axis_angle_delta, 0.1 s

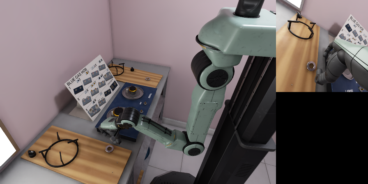R 479 -6 93, 1 -1 -100, 86 -50 2, 33, tips 21 20 133, 21 92 134, 8 52 89, -13 49 79. Base. Camera 255 570 865, 11 -79 -61, -99 -15 1

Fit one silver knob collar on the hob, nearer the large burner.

position: 0.1 0.2 -3.1; rotation: 0.93 -0.35 -0.10 0.6; gripper: 3.3; thumb: -0.1 0.1 0.0; index: 0.0 0.0 0.0; middle: 0.0 0.0 -0.1; ring: 0.0 0.0 0.0
base: 0.0 0.0 0.0
